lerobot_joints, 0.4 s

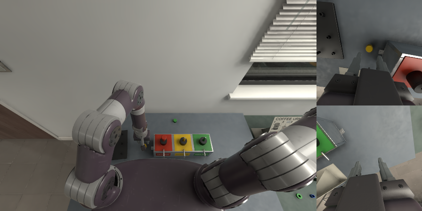R joints 65 19 47 108 3 5 -51, 179 -439 983, 1 -1 -100, -28 -96 0, 52. L joints -19 43 48 92 0 -2 19, 331 95 876, -1 0 -100, 0 -100 0, 46. Torso joints 869. Base. Head 0 55. Camera 14 -2 1734, 57 0 -82, 0 -100 0
{"right_j1.pos": 65.0, "right_j2.pos": 19.4, "right_j3.pos": 47.1, "right_j4.pos": 107.8, "right_j5.pos": 2.5, "right_j6.pos": 5.1, "right_j7.pos": -51.4, "right_grip.pos": 55, "left_j1.pos": -18.9, "left_j2.pos": 43.1, "left_j3.pos": 47.6, "left_j4.pos": 92.1, "left_j5.pos": -0.2, "left_j6.pos": -2.1, "left_j7.pos": 19.3, "left_grip.pos": 49, "t1.pos": 869.1, "forward.pos": 0.0, "left.pos": 0.0, "turn_left.pos": 0.0, "pan.pos": 0.1, "tilt.pos": 54.9}

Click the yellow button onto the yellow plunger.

{"right_j1.pos": 65.0, "right_j2.pos": 19.4, "right_j3.pos": 47.1, "right_j4.pos": 107.9, "right_j5.pos": 2.4, "right_j6.pos": 5.1, "right_j7.pos": -51.3, "right_grip.pos": 55, "left_j1.pos": -19.0, "left_j2.pos": 50.4, "left_j3.pos": 48.3, "left_j4.pos": 86.3, "left_j5.pos": 1.6, "left_j6.pos": -4.7, "left_j7.pos": 17.5, "left_grip.pos": 49, "t1.pos": 869.1, "forward.pos": -0.1, "left.pos": 0.1, "turn_left.pos": 0.0, "pan.pos": 0.2, "tilt.pos": 55.0}
